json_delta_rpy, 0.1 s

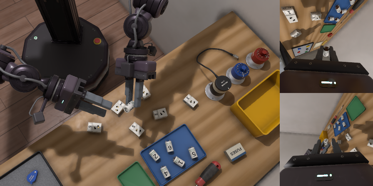R 570 305 210, 25 91 -32, 21 -37 -90, 36. L 538 383 178, 85 -1 -53, 35 76 54, 20. Camera 762 350 883, -34 7 -94, -1 100 8

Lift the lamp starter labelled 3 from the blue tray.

{"left": {"position": {"x": 1.7, "y": -9.8, "z": 4.7}, "rotation": {"roll": 0.8, "pitch": -0.5, "yaw": -2.2}, "grip": 0.00}}
